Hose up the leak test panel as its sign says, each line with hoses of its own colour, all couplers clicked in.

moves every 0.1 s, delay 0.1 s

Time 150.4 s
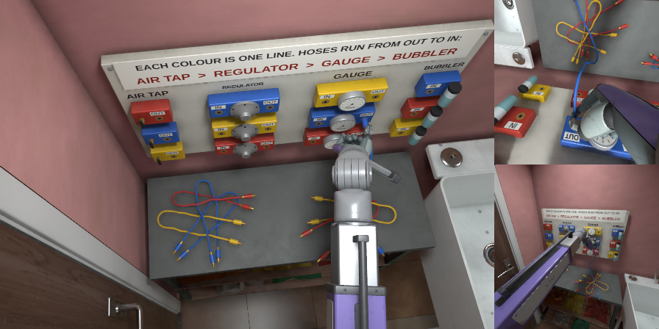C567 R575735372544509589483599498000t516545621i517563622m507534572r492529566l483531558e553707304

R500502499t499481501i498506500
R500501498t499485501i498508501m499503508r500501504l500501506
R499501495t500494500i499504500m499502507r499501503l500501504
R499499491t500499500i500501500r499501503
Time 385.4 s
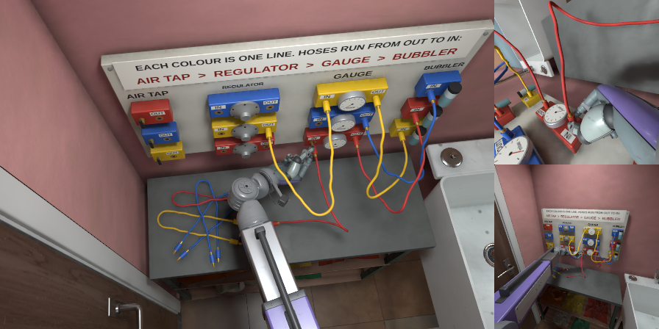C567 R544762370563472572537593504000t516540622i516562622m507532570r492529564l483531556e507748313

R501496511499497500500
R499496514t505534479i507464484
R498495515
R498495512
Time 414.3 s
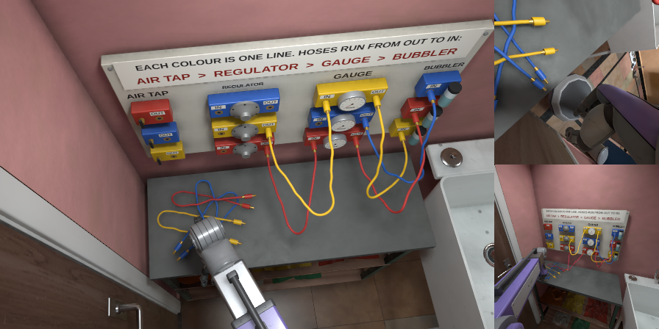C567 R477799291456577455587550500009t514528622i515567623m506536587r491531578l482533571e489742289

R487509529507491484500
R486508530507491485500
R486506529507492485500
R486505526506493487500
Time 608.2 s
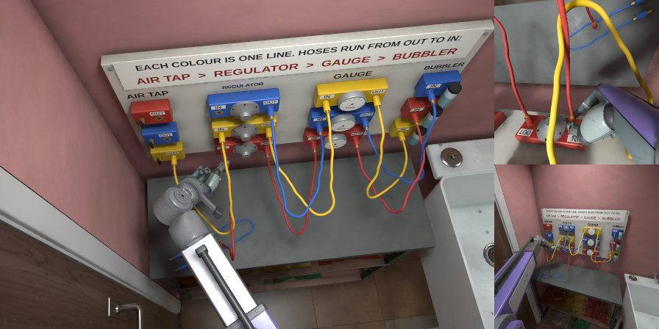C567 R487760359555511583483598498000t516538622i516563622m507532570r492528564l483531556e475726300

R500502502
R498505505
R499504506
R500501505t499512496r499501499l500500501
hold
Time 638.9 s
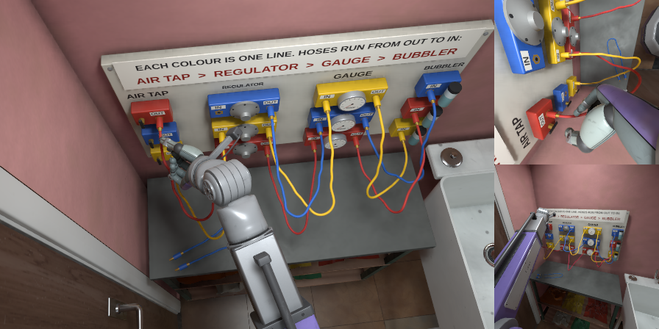C567 R461706347421513560518598502011t515526622i515568623m506536587r492531578l482532570e502682292

R501499500
hold
R502499493501499499500t500501500i500499500
R503497482502496497500
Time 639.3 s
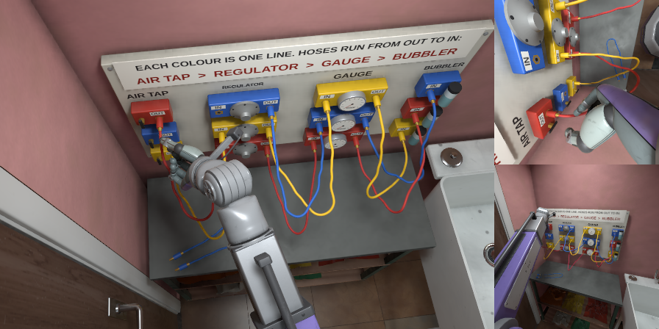C567 R461706347421513560518598502011t515526622i515568623m506536587r492531578l482532570e503682292

R502497472504493494500
R498498467505490491500
R493500466506488489500
R489502467506487488500
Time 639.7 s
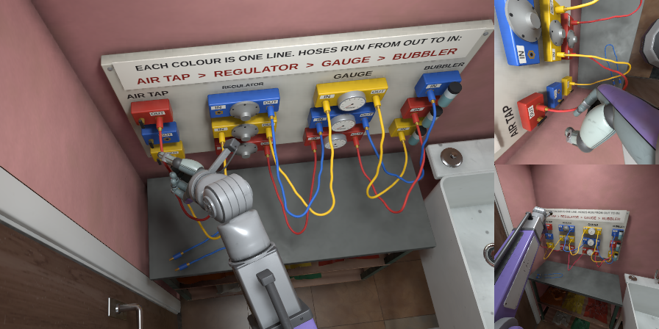C567 R460705337417517554525596508009t515527622i515568623m506536587r492531578l482532570e503681284

R487506468507486488500
R487509470507485489500
R487513472506484489500
R487516475506484489500
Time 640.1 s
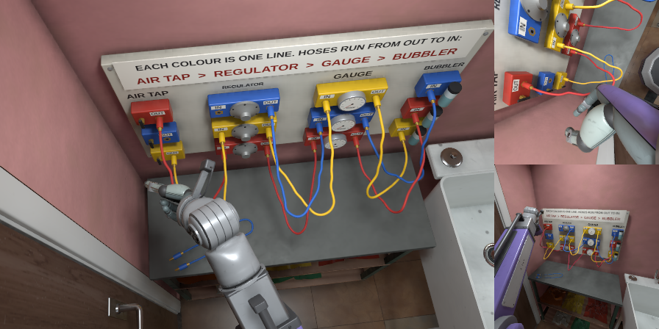C567 R455708324412527539538590523009t515527622i515568623m506536587r492531578l482532570e499682275

R487519477506483489500
R488522478506483490500
R489525480506483491500
R489528482506483491500
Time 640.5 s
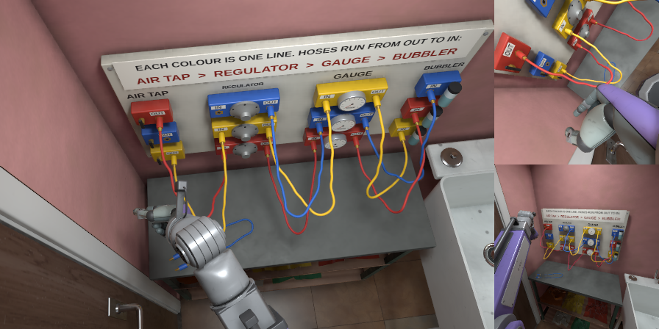C567 R449716314410538521544581540009t515527622i515568623m506536587r492531578l482532570e494686269

R490531484507482492500
R490534485507482492500
R492535486506482493500
R493538488506482493500
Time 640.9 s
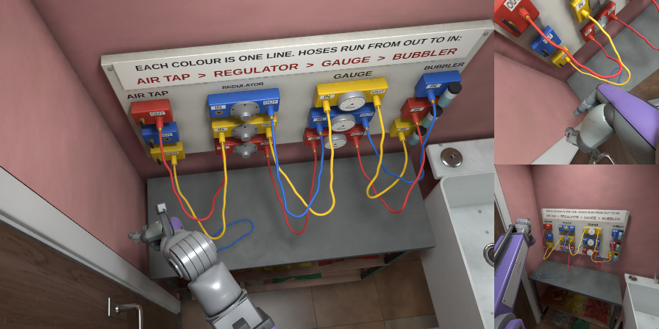C567 R444730306412548503541571558009t515527622i515568623m506536587r492531578l482532570e492696266

R494540490507482494500
R495542492507482495500
R497543494507482496500
R499544495508482496500
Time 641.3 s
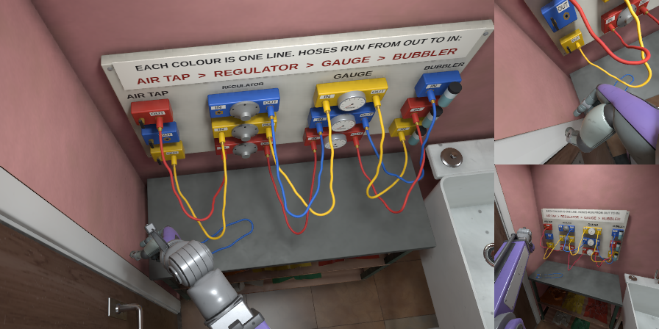C567 R440747301418556486529562573009t515527622i515568623m506536587r492531578l482532570e490709266

R500546497509482497500
R502546499509482497500
R505546501509483498500
R507546502510483499500
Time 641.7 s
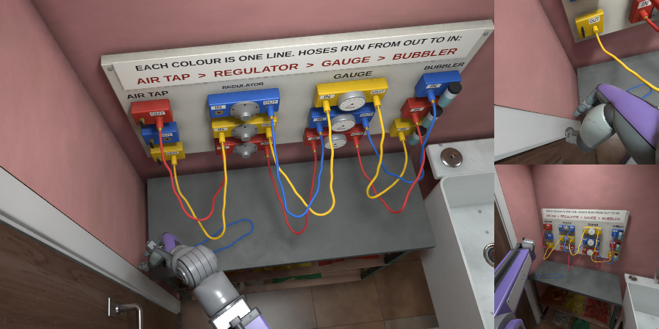C567 R440766300426562473512551585009t515527622i515568623m506536587r492531578l482532570e491724268

R509544504510483499500
R512544506511483500500
R516541508512484501500
R519538509513485501500
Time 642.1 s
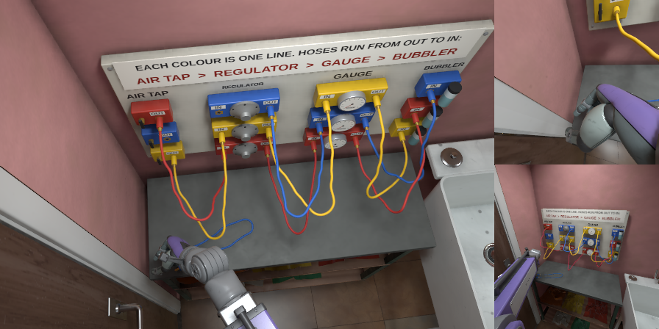C567 R443785301434567465490539592009t515527622i515568623m506536587r492531578l482532570e495740271

R523535510514485501500
R527530511515486502500
R529525511516488502500
R529518510515490502500
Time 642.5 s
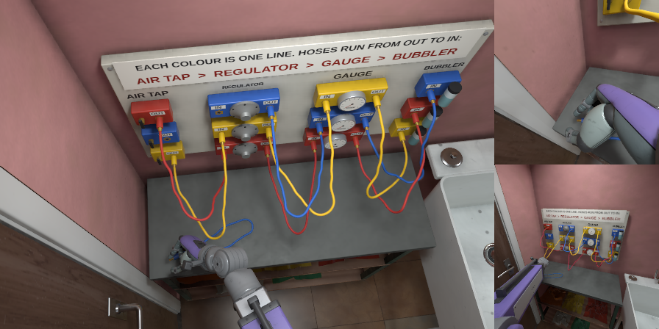C567 R452800305440572465470521593009t515527622i515568623m506536587r492531578l482532570e504754275

R525514507513492501500
R519511504511494500500
R512509501507497500500
R506504500503499500500
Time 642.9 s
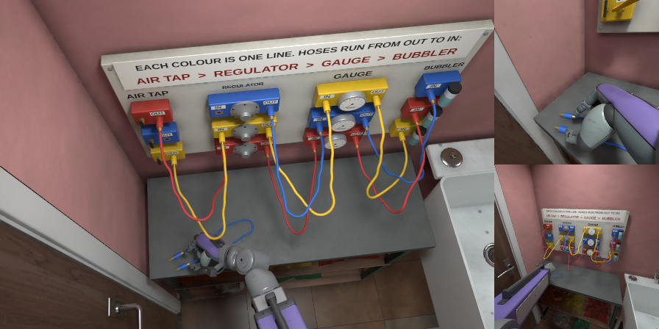C567 R462807308442577472459503591009t515527622i515568623m506536587r492531578l482532570e514761276

hold
R501499500
hold
R500500500t500501500i500499500
R496506498500498500500t500503499i500495499
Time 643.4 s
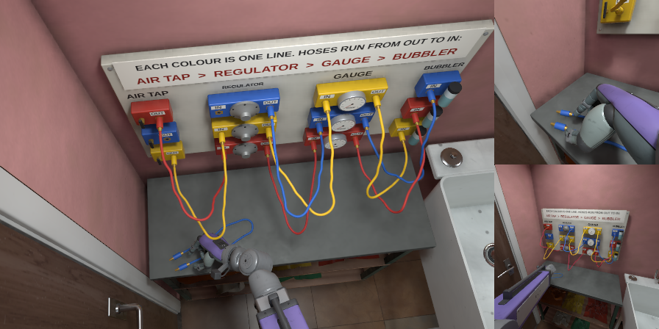C567 R463808309443578474458500591009t515527622i515568623m506536587r492531578l482532570e515763276

R491513496500497500500t500507498i501491498m500499497r500499497l501500498
R488516495t500500501i500501500m499500500r499500500l500500501
R488516494501499500500t500498501m500500501
R491513494r500500501
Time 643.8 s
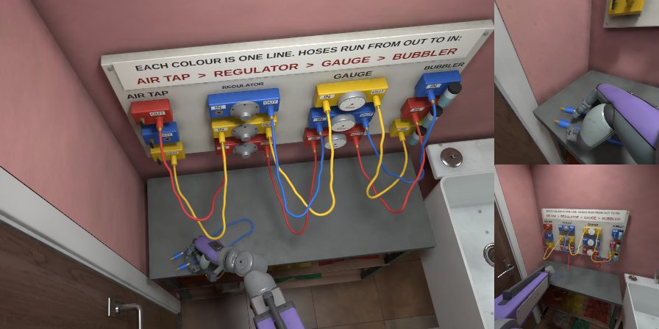C567 R460813307444578472456500590004t515530621i516563622m506536586r491531578l482532570e512766276

R493510496
R497505498
hold
hold
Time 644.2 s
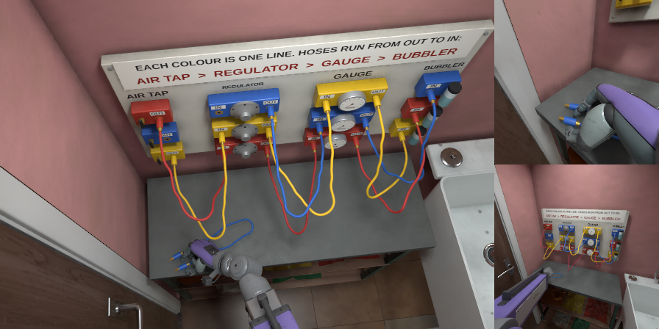C567 R457817306444578472456500590007t516529622i515567623m506536587r491531579l482532571e510770275

hold
Rt499502500i500499500
Rt499504501i500498500
hold
Rt499504500i500497500
Rt499505499i501496499
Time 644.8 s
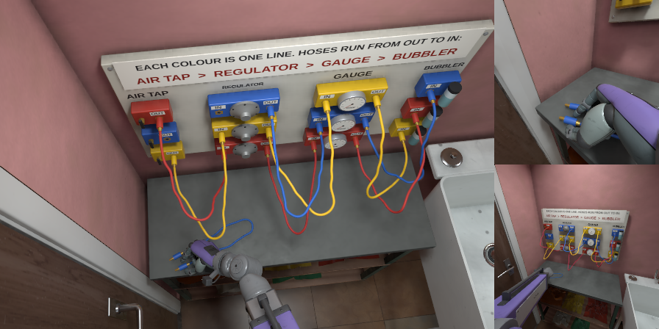C567 R457817306444578472456500590004t516532622i515565623m506536587r492531579l482532571e510770275

Rt499505499i501495499
R500500500i500499500
Rt499503499i500503501r500500499l501501500
Rt500513495i501491498m500499497r500499496l501500497
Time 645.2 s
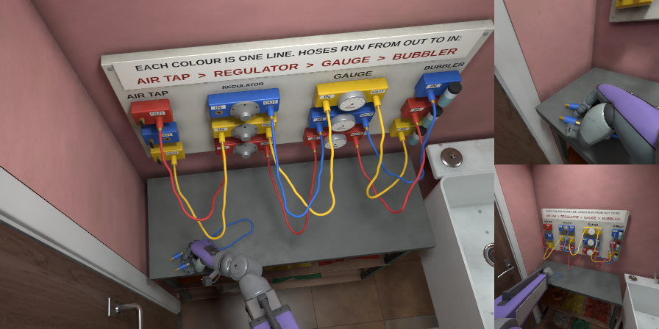C567 R457817306444578472456500590000t517535622i516562622m506536587r492531579l482532571e509770275

Rt501522489i503480493m500498496l502499496
Ri503479493m500498496r500499496l502499496
Rt501511495i502489497m500498496r500499496l502499496
Rt500507497i501492498m500498496r500499496l501499496
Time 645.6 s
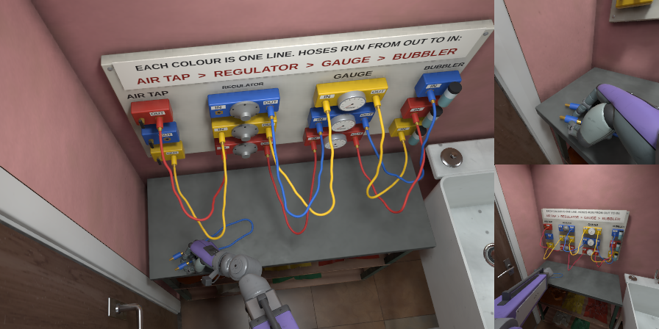C567 R457817306444578472456500590000t516539620i516562622m506534583r492530575l483531566e509770275

Rm500498496r500499496l501499496
Ri501492498m500499496r500499496l501499496
R501499500499500501500m500499496r500499496
R499496501497504502500m500499496r500499496l500500498
R497492503495508503500m500499496r500499496
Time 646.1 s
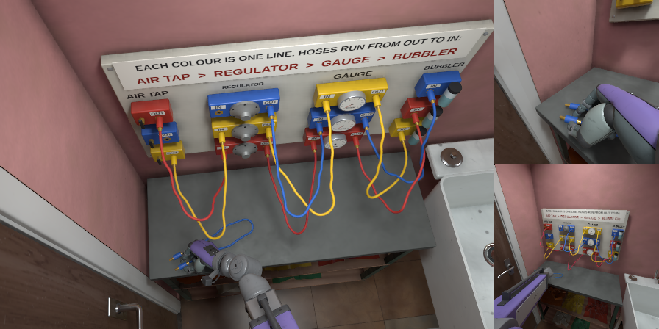C567 R457817306443578472456500590000t516538620i516562622m507532578r492529570l484530560e509770275

R496488504493511504500
R495485505492513505500t501508498i501491498m500500497r500500496l500501499
R494483506491515506500
R493482506490516506500m500500497l500501499
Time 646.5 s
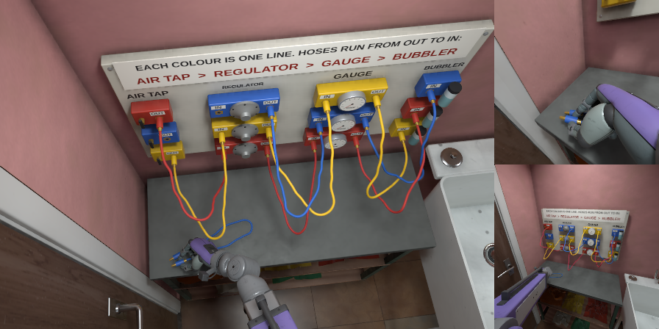C567 R455813307436572474468506595000t516538620i516562622m507532574r492528567l483530558e508768274

R493481506490516506500t502511495i502488497m500501498r500501497
R492480506491516506500t502514494i502485496m500501498
R491477508491517507500t502516493i503483495
R490475508491517506500t502518491i503480493l501500500
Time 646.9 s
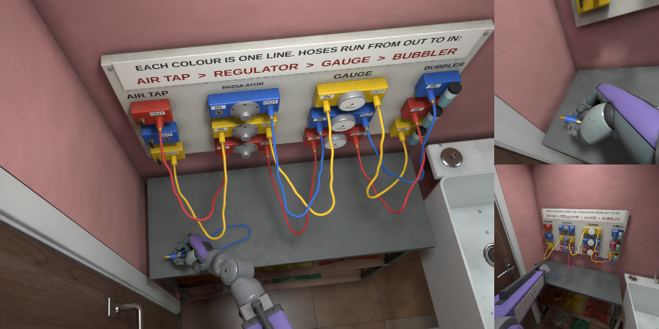C567 R451805311425563480489518598000t516538621i516562622m507532571r492529564l483531557e505763272

R489471508493518505500t503521490i504477492
R489467509494519505500t503522489i504476492
R488464509496519506500
R487462509497519506500t504523489i503475491
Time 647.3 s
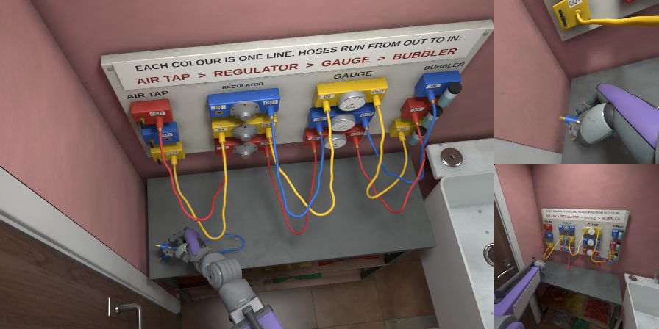C567 R446794315417556494512528595000t516539620i517561622m507533570r492529564l483531556e499754269

R487459508498519507500t505525489i501472489
R488457508499519508500
R489455507499518509500t506527488i505473490
R491453506499518509500
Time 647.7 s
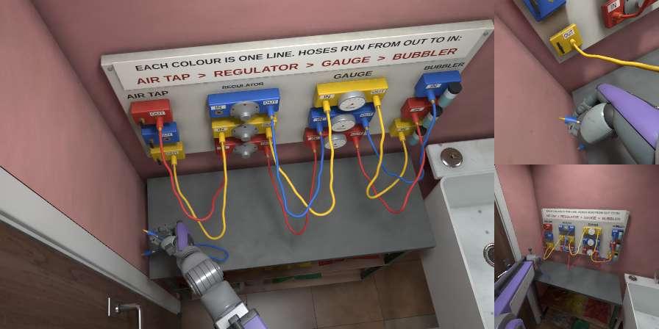C567 R441777319414548514533533589000t516539621i516561622m507533570r492529564l483531556e491743265

R493450505498518511500
R495450504496516511500
R497449503494515512500
R499449502493514512500
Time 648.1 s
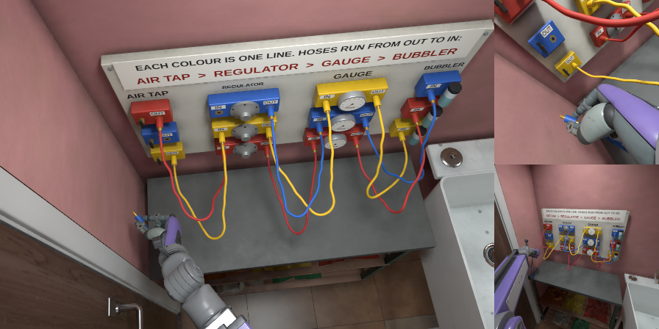C567 R437757322414537534548541578000t517539622i516561622m507533570r492529564l483531556e484730262

R503448502492513512500
R506449502491511512500
R509449503490510513500t503527486i505474490
R512450504490509513500
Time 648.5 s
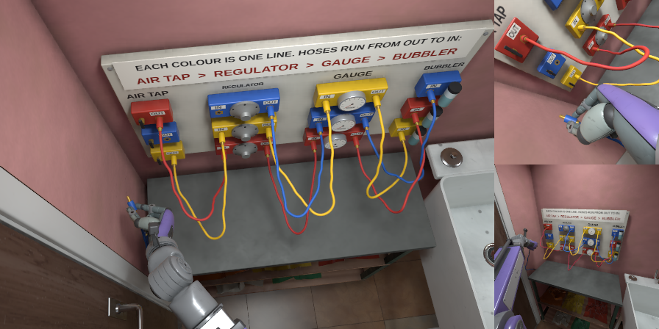C567 R438736323416528546553557563000t517539622i516561622m507533570r492529564l483531556e482713262

R517451506490508513500
R522454508490508514500
R527461511489507514500
R531468513489507514500
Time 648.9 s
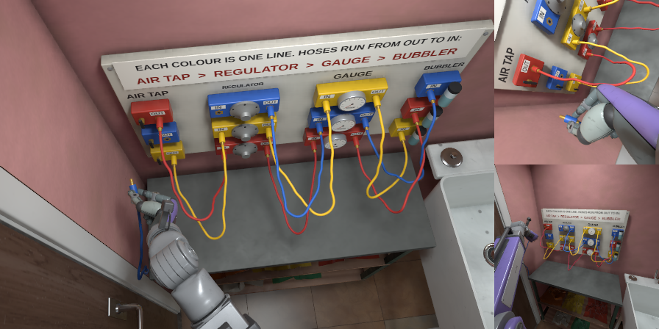C567 R444717326417520553548575547000t517539622i516561622m507533570r492529564l483531556e486696265

R534477515489507514500
R536486517489507515500
R538495519489508515500
R538504521489508515500
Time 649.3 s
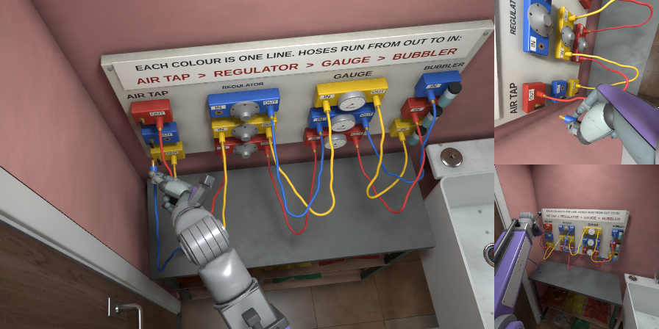C567 R457706332420512558535589529000t517539622i516561622m507533570r492529564l483531556e498687272

R534517522489507515500
R528527525490507514500
R517536525492507513500
R506541525493506511500
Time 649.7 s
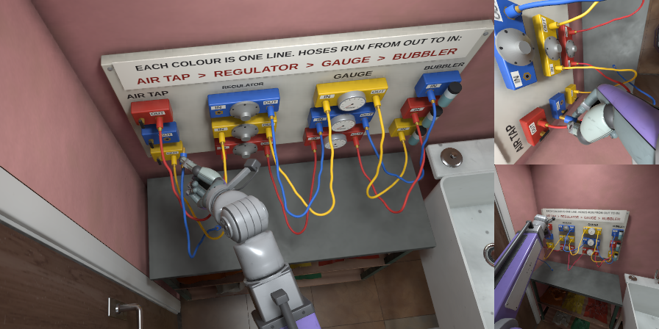C567 R470712341424505565517598513000t516539622i516561622m507533570r492529564l483531556e510692280

R491541523494504509500
R479536521494503507500
R469527517495501505500
R464519513497500503500
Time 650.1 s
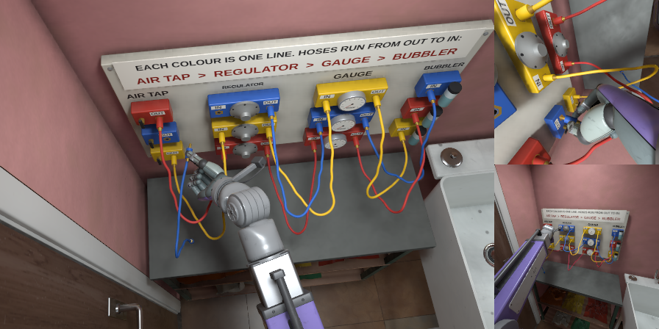C567 R468728351428500570503600503000t516539622i516561622m507533570r492529564l483531556e509705289

R467511508
R473506504499499501500
R485502501
Rt501522490i503479493m500500499
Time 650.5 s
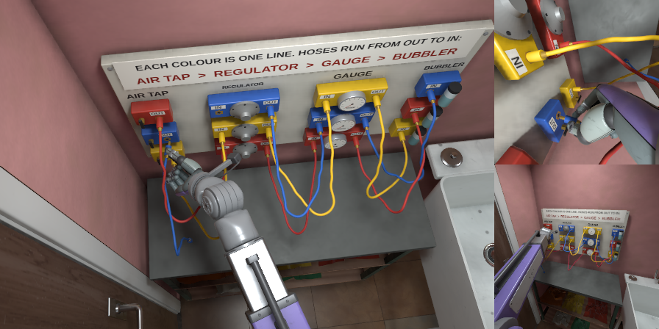C567 R455734356428500570500600501000t516539622i516561622m507533570r492529564l483531556e499710295

Rt500515495i502487497
hold
hold
Rt502516494
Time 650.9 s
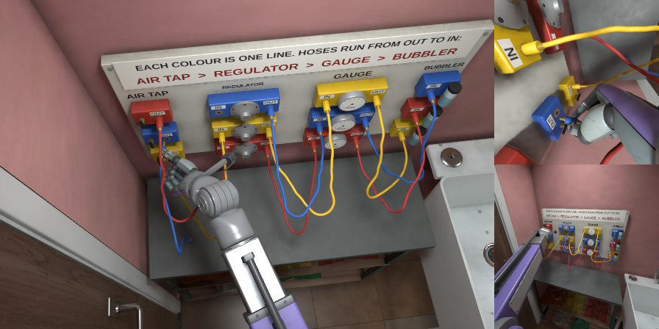C567 R453734356428500569500600500000t514538623i516561622m507533570r492529564l483531556e498710296

hold
hold
hold
R505502503
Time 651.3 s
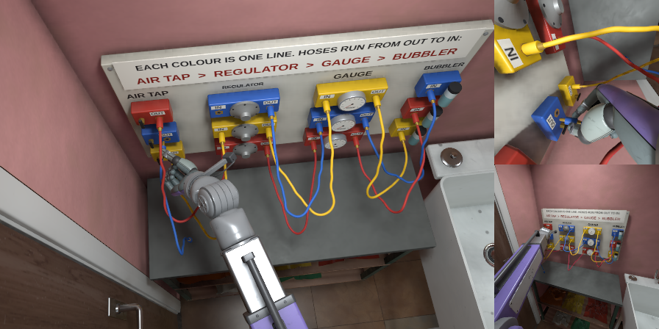C567 R453734356428500569500600500000t513538623i516560622m507533570r492529564l483531556e498710296

R508505506
R507505507
R503501505
R501499503
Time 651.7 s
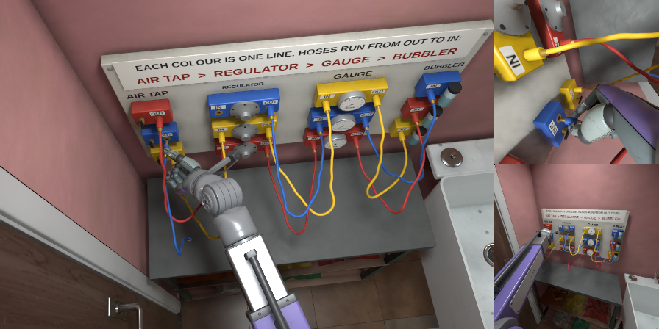C567 R455736358428500569500600500000t513538623i516560622m507533570r492529564l483531556e499712297

hold
R501499501
R501498502
hold
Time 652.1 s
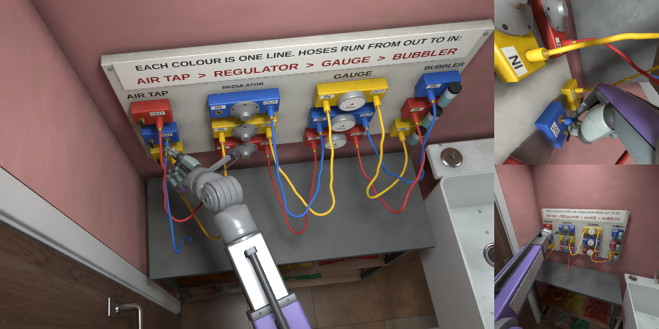C567 R455736359428500569500600500000t513538623i516560622m507533570r492529564l483531556e499712298

Rt504518493i502485496
R501499501t505521491i503482494
Rt505524489i504479493
Rt505526488i504476492
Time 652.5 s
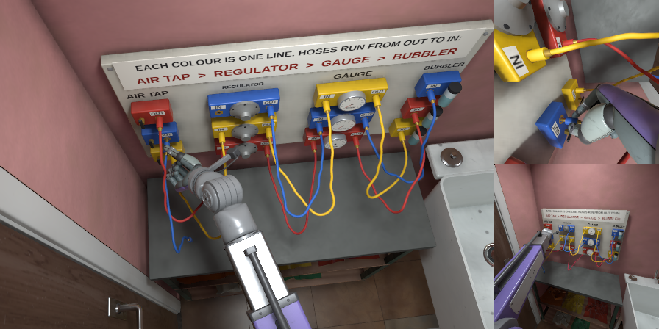C567 R455736359428500569500600500000t513538623i516561622m507533570r492529564l483531556e499712299

Rt506527487i504473490
Rt507528485i502470487
Ri504472488
R501498501500499500500t508530484
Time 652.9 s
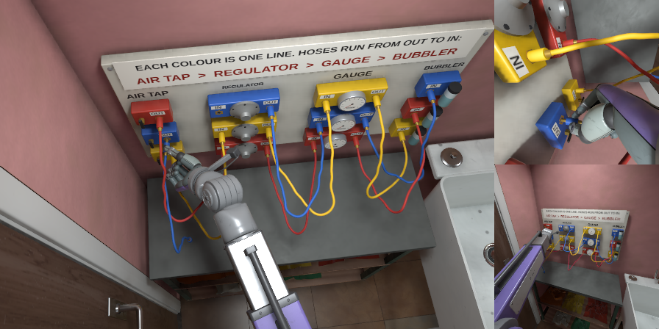C567 R455736359428500569500600500000t512539622i516560622m507533570r492529564l483531556e499712299

R502497504500496500500
R502495506500495500500
R500494508
R499495508t508528485
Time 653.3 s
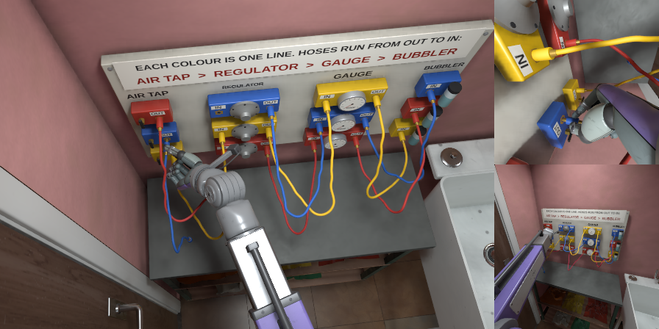C567 R455736360425501566500600499000t512540622i516561622m507533570r492529564l483531556e500711301

hold
hold
hold
R500497503
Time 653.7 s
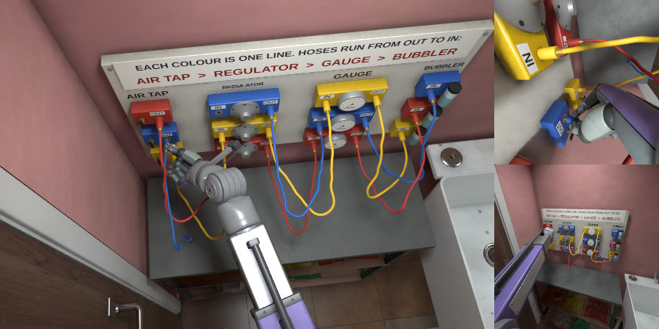C567 R455735361425501566501600499000t513541622i516562622m507533570r492529564l483531556e500711303

R501497502
R501497504
R501497505
R500497505
